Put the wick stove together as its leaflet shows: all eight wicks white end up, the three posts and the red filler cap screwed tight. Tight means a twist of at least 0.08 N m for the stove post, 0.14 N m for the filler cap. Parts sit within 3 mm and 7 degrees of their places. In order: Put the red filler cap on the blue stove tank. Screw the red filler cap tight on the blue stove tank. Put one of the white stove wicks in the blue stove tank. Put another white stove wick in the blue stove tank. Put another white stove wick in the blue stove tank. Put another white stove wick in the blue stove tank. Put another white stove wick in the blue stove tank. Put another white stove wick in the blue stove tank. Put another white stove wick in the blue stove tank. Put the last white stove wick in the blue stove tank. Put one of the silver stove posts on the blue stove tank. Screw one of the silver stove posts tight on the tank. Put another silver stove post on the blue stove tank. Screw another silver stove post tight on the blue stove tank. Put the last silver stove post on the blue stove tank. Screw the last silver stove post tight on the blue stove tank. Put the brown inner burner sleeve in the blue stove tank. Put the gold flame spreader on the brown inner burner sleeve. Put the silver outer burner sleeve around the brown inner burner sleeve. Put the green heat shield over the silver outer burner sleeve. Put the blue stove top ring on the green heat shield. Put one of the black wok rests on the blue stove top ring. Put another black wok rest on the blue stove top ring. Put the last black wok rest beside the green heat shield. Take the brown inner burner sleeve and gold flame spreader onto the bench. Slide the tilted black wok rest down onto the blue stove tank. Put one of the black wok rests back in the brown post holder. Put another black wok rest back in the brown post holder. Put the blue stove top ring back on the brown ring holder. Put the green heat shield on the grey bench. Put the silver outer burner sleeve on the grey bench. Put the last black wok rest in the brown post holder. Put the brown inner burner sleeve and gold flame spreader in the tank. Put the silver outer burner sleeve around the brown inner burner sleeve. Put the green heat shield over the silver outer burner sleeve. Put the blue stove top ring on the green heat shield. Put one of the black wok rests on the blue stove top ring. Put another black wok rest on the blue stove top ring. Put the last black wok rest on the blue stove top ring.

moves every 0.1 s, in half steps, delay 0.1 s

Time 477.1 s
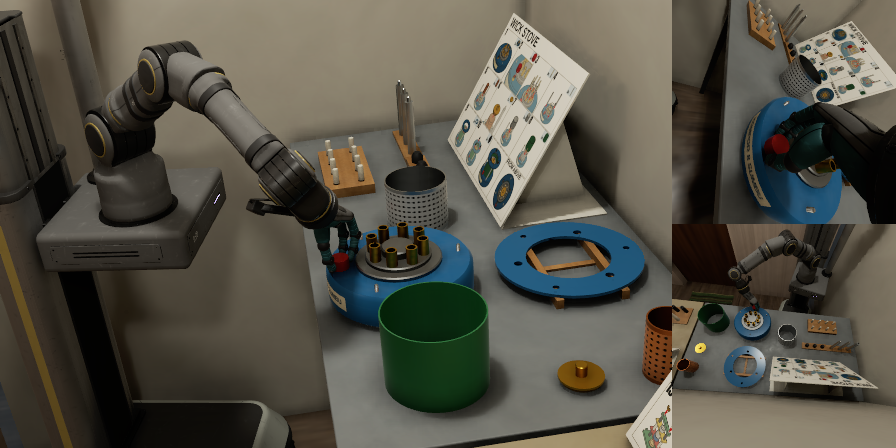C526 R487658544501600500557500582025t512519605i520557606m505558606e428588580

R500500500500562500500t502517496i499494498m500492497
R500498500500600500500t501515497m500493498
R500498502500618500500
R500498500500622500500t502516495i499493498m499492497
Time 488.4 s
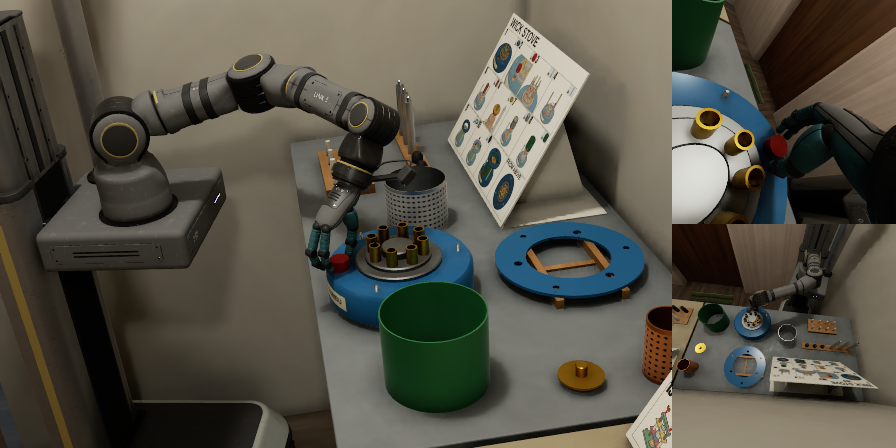C526 R487657544500600500424500435039t508513604i520565605m505567605e454610624

hold
Rt501500500m500499500
R500500500t501500500
R500502500
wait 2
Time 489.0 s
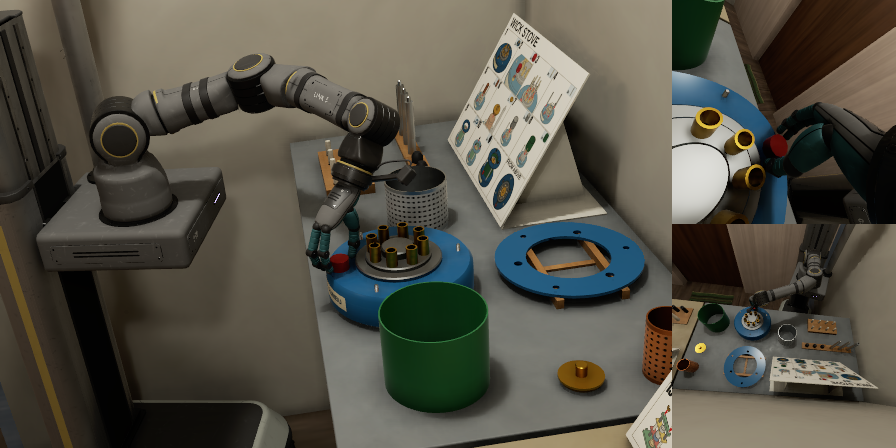C526 R487657544500600500424500435039t512513604i520565605m505565605e454610624

hold
R500484498
R500466500t500503500i500497500m500497500
R502444502500498500500t500505500i500495500m500495500
R503438507500494500500i500495500e495480505
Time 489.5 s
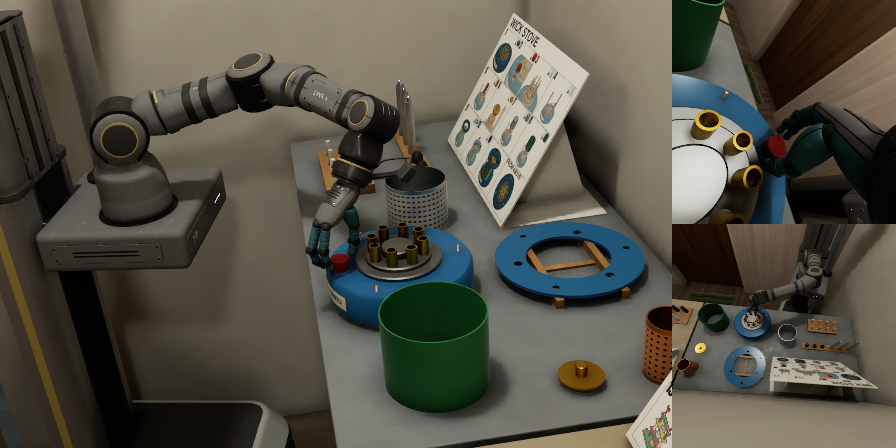C526 R487655544500600500424500435038t512514604i520564605m505565605e454609623

R509448523500486500500t500504500i500495500m500495500
R516466540500476500500t500504500m500496500
R522482559500464500500t500501500i500499500m500499500
R527492574500456500500t501505499i500497499m500498499
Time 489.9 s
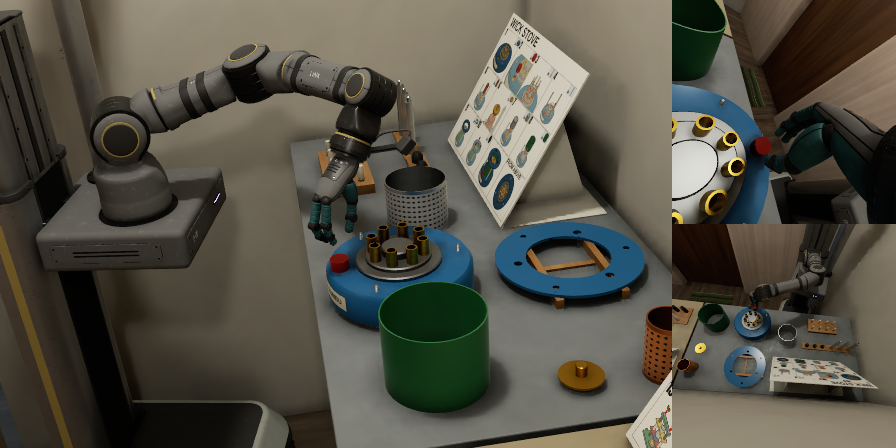C526 R488646548500600500429500429027t512519604i520558605m505559605e453605627

R530498590500446500500t500501500i500499500m500499500
R532502604500440500500t500503500i500498500m500498500
R533504618500432500500t501507498i500496499m500496499e441478607
R531504628500426500500t500500501i500501500m501500500e429478606
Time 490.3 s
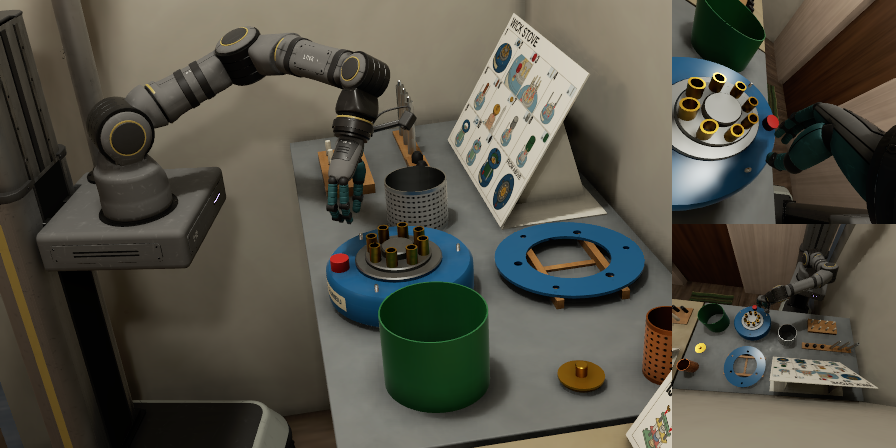C526 R493646563500600500454500411022t513521604i520557605m505557605e447601643

R526502635500422500500m500501500
R523504638500422500500t499496501i500503501m500502501
R517504639500422500500
R513504640500422502500
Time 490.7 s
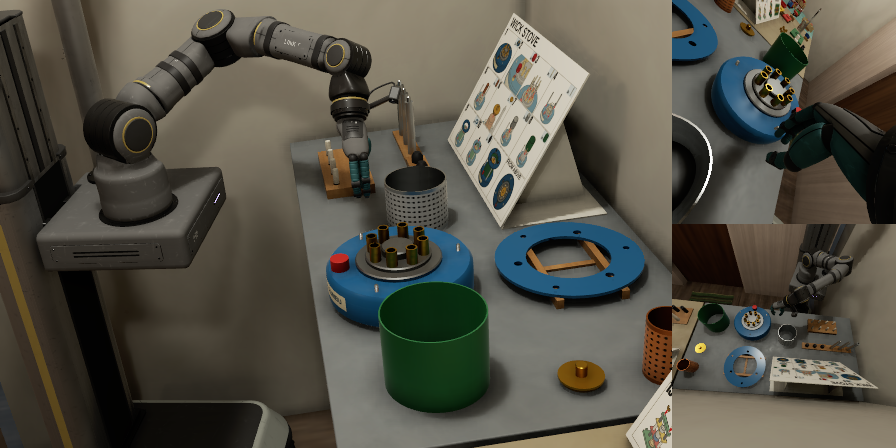C526 R498646586501600500499500400022t513522605i520557605m505557605e433596661

R505504640500422502500
R499506641500422502500e401458527
R492508638502424500500e405460516
R489508633502428500500
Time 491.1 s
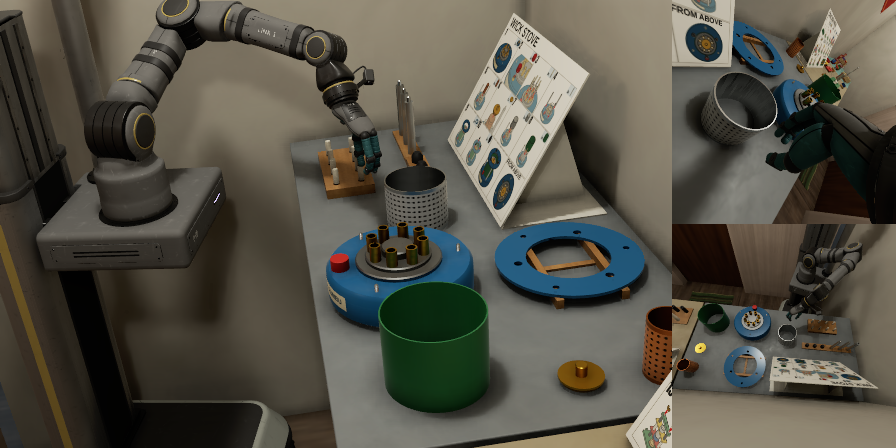C526 R499647611500600499546499411023t512521604i520557606m505557605e416589669

R486508619502436500500
R488508604500444502500
R489510588500454502500
R491512571500462500500
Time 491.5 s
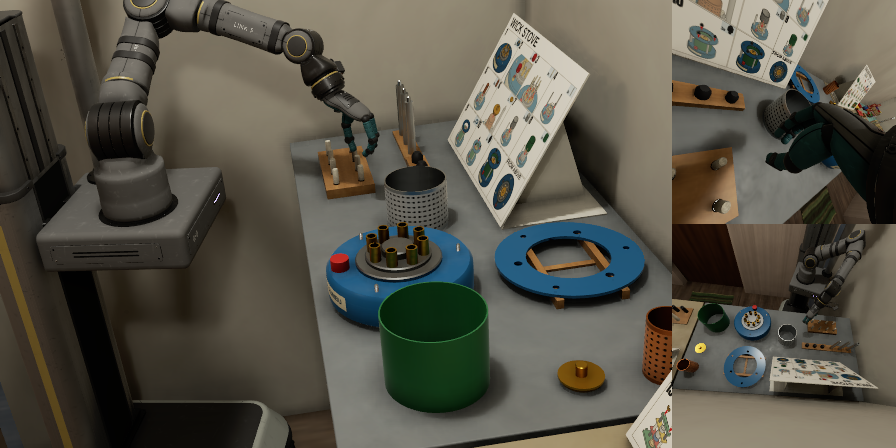C526 R497649634500600499578499437023t512521604i520557606m505557605e402582669

R493516548502472500500
R497516529502482500500
R498514513
hold
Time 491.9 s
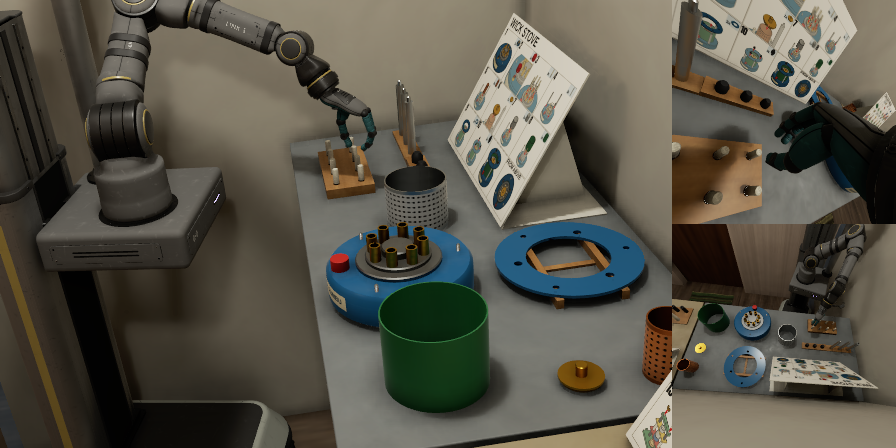C526 R496651644500600500588500453023t512521604i520557606m505557605e398579667

R500504500
hold
hold
hold
hold
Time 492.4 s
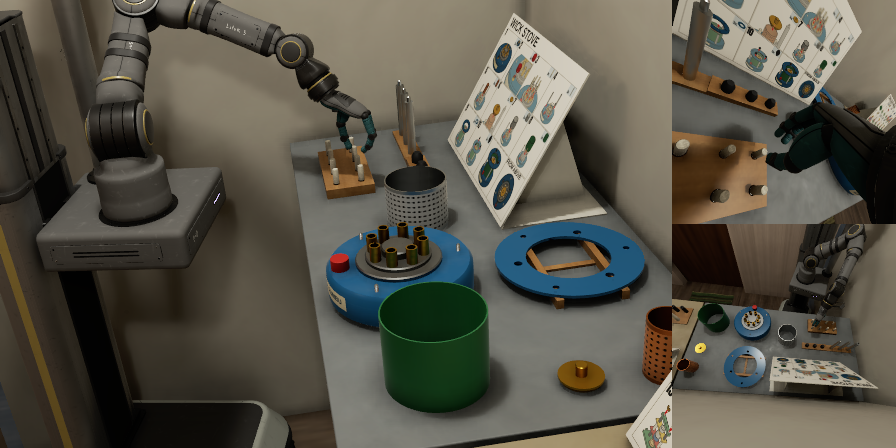C526 R496653645500600500589500454023t512521604i520557606m505557605e398579667

hold
hold
R502500498
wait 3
R501510496
R503520493
R504534491
R505540493500498500500
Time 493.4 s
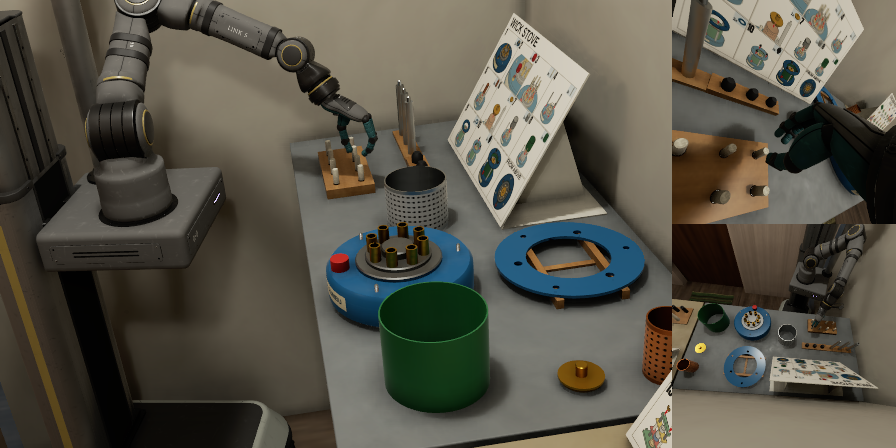C526 R496655645500600500589500454023t512521604i520557606m505557605e399579667

R503542495
R502538498t500503500i500496500m500497500
R502530498t500505500i500494500m500495500
R500524498t500505500i500494500m500495500
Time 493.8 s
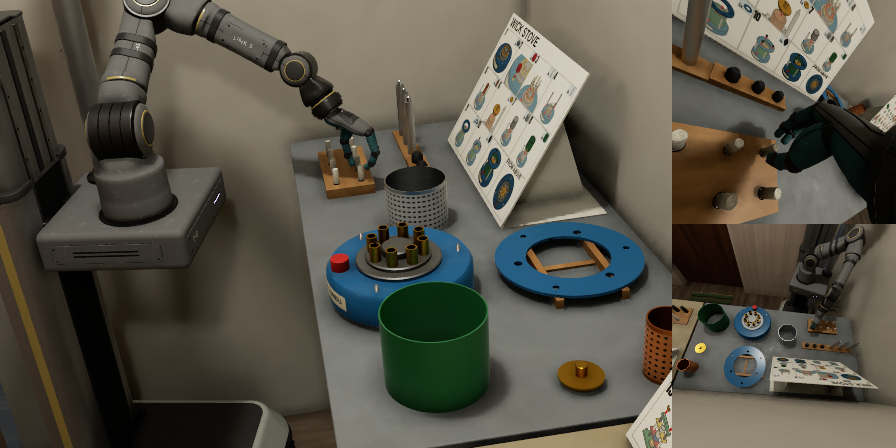C526 R496662644500600500589500455021t513522604i520556606m505556605e402580667

Rt500505500i500494500m500495500
R500506498t500504500i500494500m500495500
Rt500504500i500494500m500495500
Rt500504500i500493500m500494500
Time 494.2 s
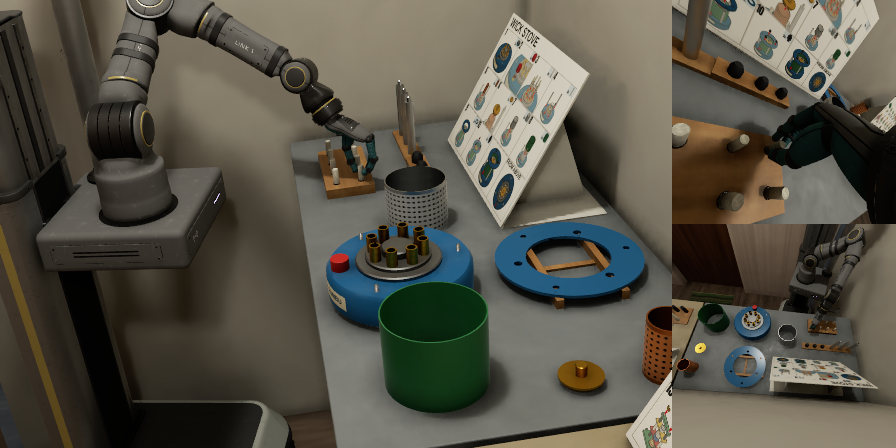C526 R496664644500600500589500455008t513528604i520548606m505550606e404581667

Rt500499500m500494500
Rt500504499i499497499m500498499
Rt501509497i499497498m500498498
Rt501514495i499497497m500498497
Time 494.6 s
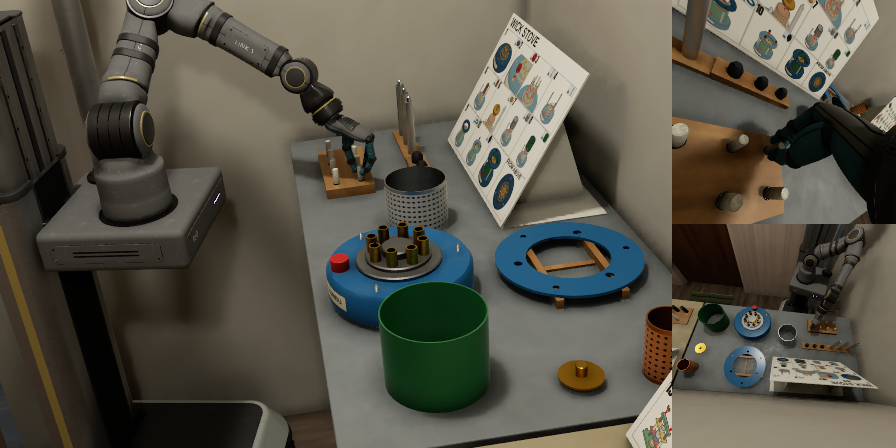C526 R496664644500600500589500455005t512527605i520544606m505546606e404581667

Rt502512496i500499498
R500498498t501508497
R500486498t501506498
R502470498i499496499
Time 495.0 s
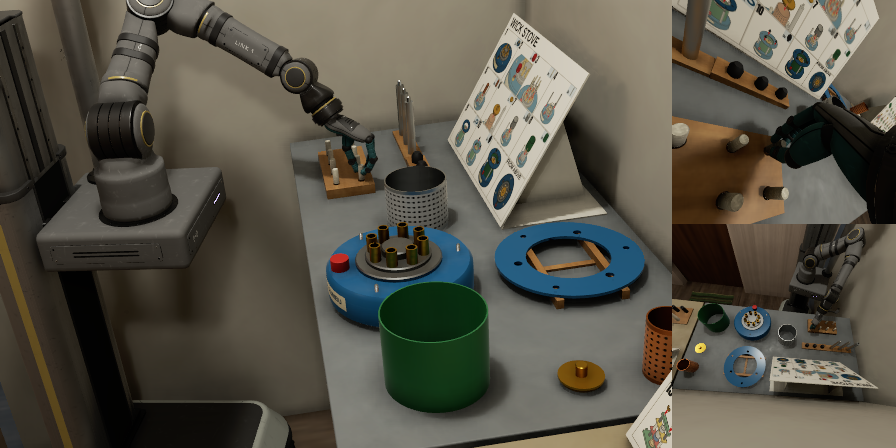C526 R496664644500600500589500455004t513530604i521545605m506548605e404581667

R502450498
R501440496
R502444481
R505456462500498500500t501507498m499495498
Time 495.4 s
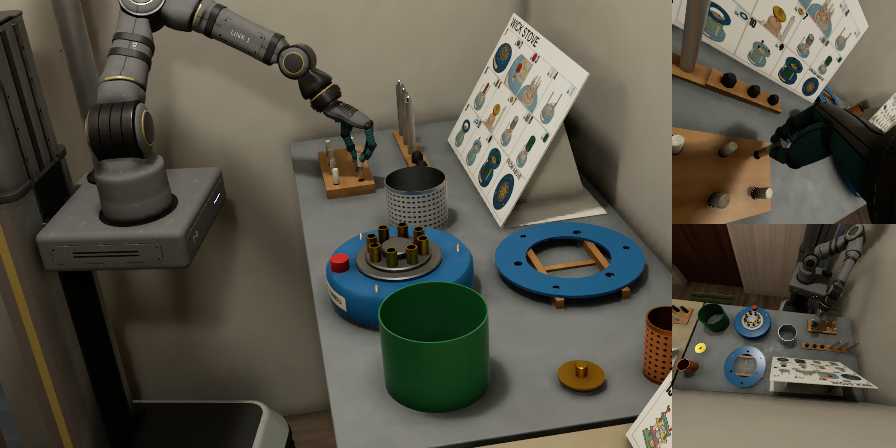C526 R496656644500600500589500455004t513530604i521545605m506548605e401579666

R508468437
R508476417500496502500i498496498
R511478398500496500500t501508498
R510478386500494500500
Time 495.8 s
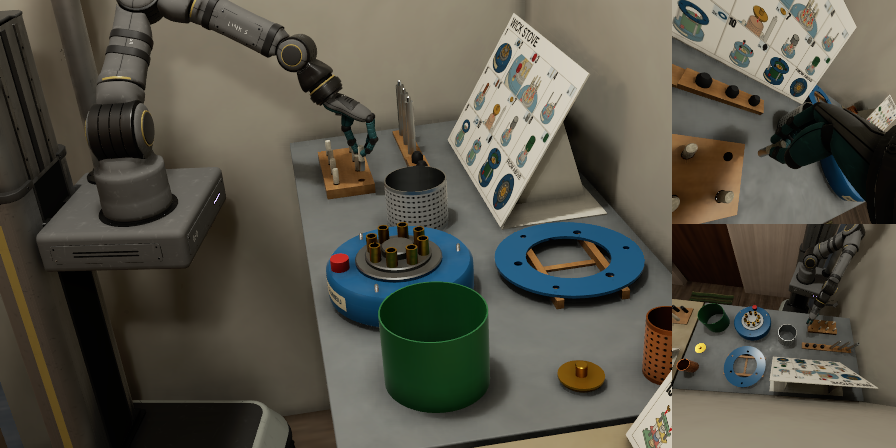C526 R498650633500600500590500456003t513530604i520545605m505547605e402574660

R513476379500494500500e532462423
R512476375500494500500t501509497e533466418
R514476375500494500500t501510497i499495498m500495498e531472419
R512476373
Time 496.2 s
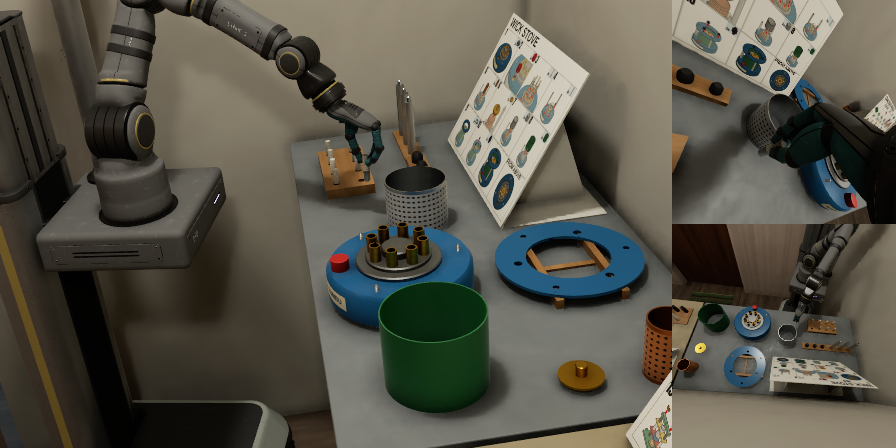C526 R500646612500600500592500460003t513530604i520545605m505547605e408567647

R512476373500494500500
R512474375
R514474375500494500500
R514474375500494498500
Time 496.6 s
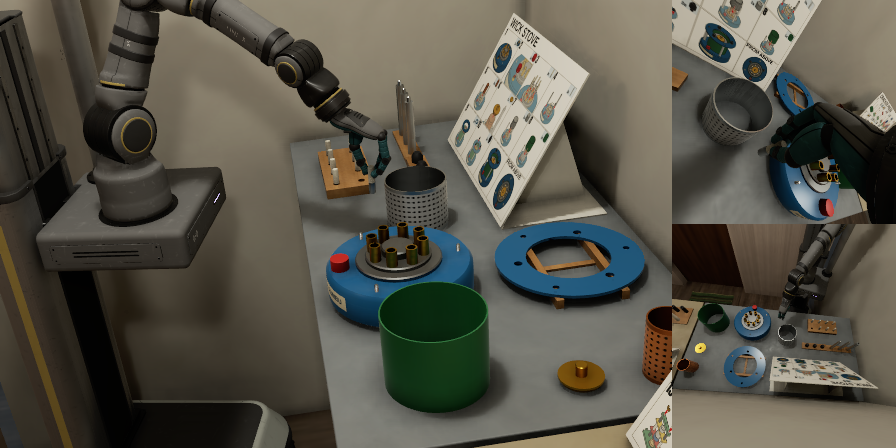C526 R502642590499600500593501463003t513530604i520545605m505548605e413564632

R512476373500494498500
R512478373500494498500e552522451
R512482371
R512484373500494500500
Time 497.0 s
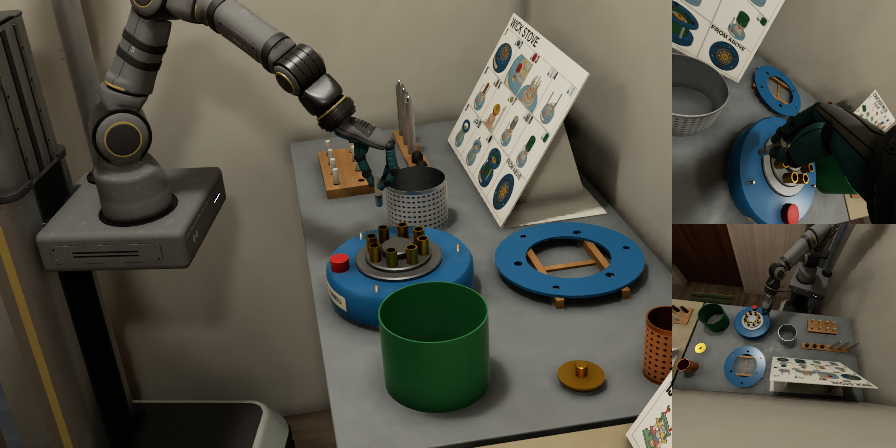C526 R504638568500600500594500466003t513530604i520545605m505548605e421566622

R511490380
R511494390500494500500
R508500405
R507502421500496498500
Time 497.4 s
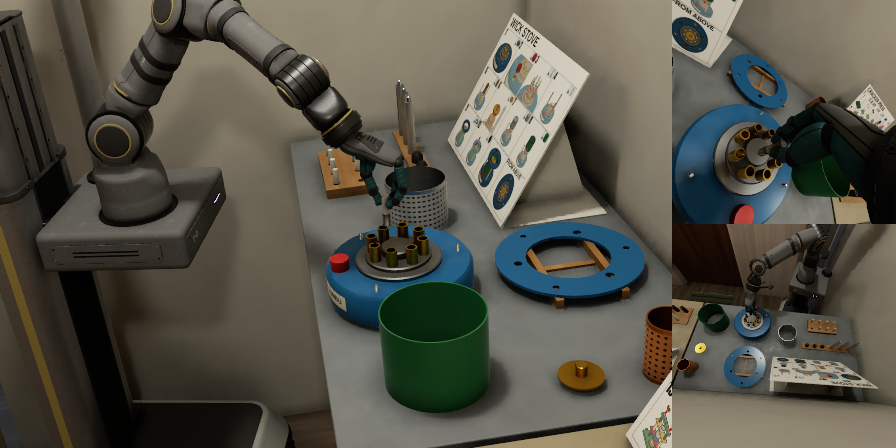C526 R507636547499600501595501470003t513530604i520545605m505548605e431572612

R505508444
R503512465
R503512483
R500506492
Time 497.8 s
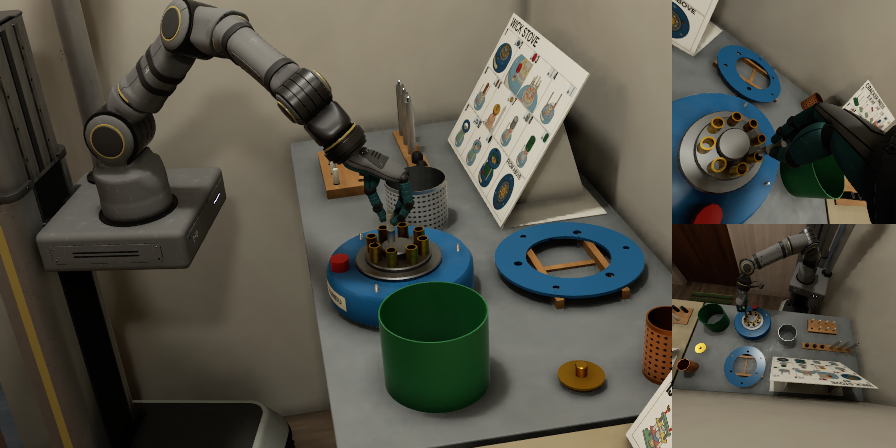C526 R507638538500600501596500471003t513530604i520545605m505548605e435578604

R501502496
hold
hold
R500500500
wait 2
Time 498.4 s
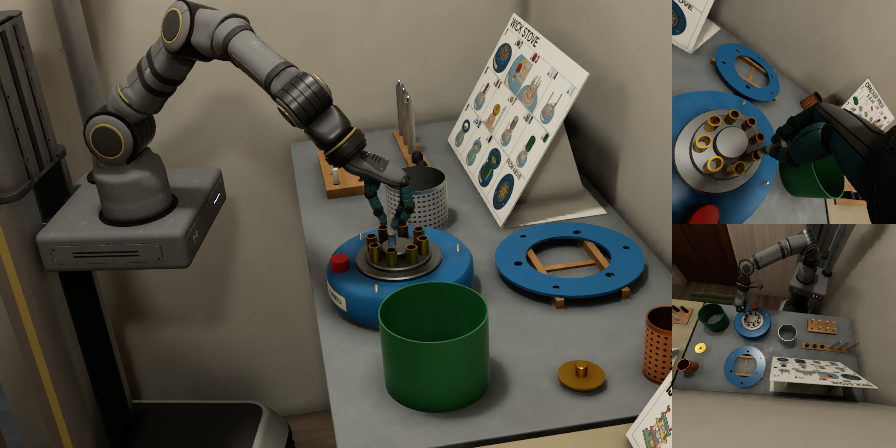C526 R508638537500600500596500471003t513530604i520545605m505548605e435579603

hold
hold
R500500502
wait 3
R498500500
R496500501
R496504501
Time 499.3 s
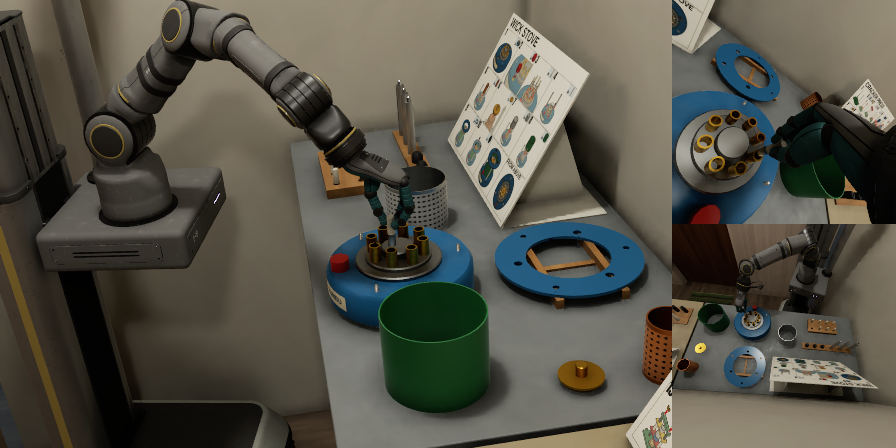C526 R507638537500600500596500471003t513530604i520545605m505548605e435578603

R496510501
R498514500t500509497i499496499m500494497
R500516498
R500512498
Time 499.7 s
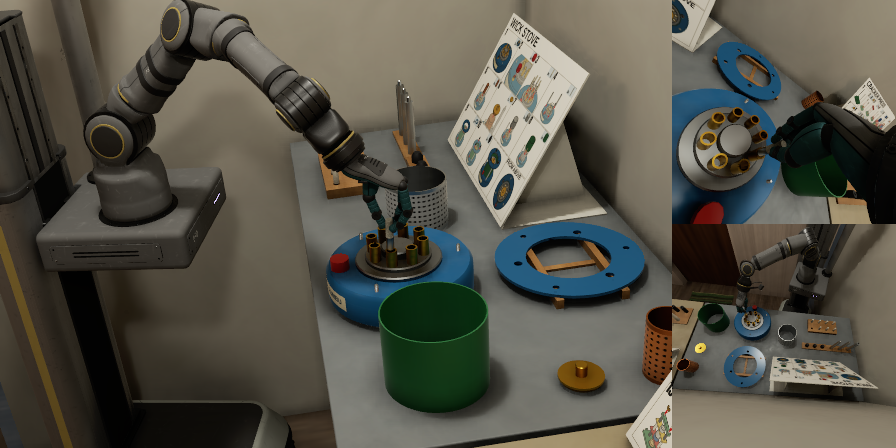C526 R507640537500600500596500471003t513530604i520545605m505548605e435578603

R500510500
R500506500
hold
hold
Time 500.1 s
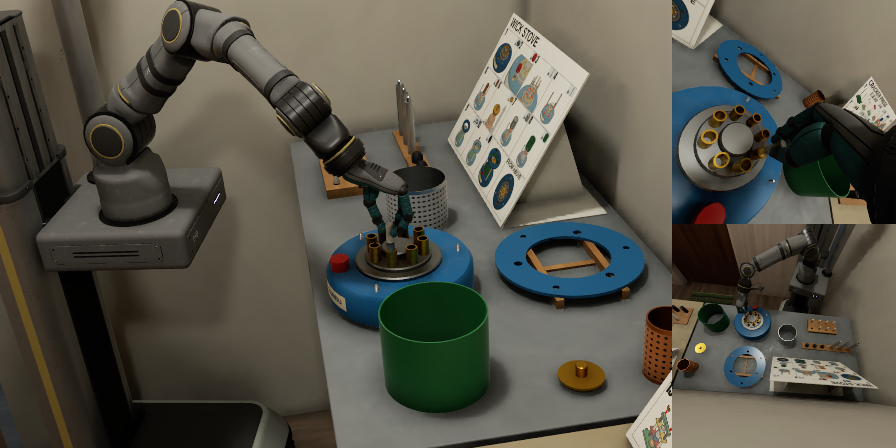C526 R507642537500600500596500471003t513530604i520545606m505548605e435579603

hold
R500506500
R500512500
R500518500
R500518500t500507498m500495498
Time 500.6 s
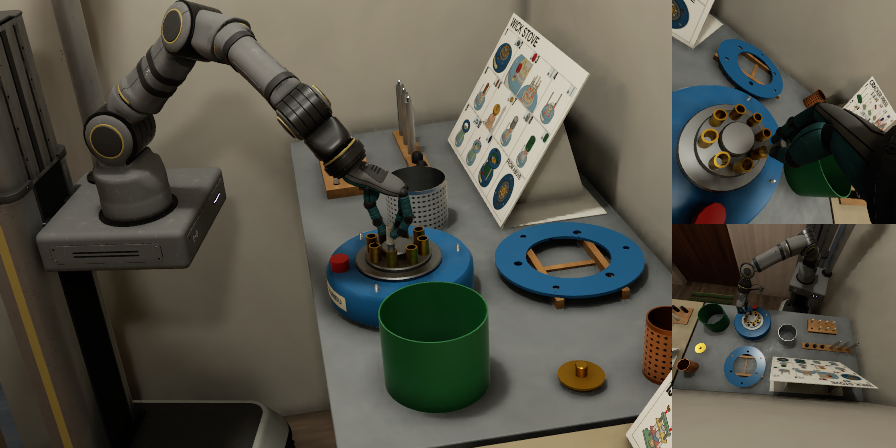C526 R507643537500600500596500471003t513530604i520545606m505548605e435579603

R500516500t500502499i500499499m500498499
R500512500t500499500i500501500m500501500
R500508500t500499500i500502500
Rt500499500i500502500m500502500
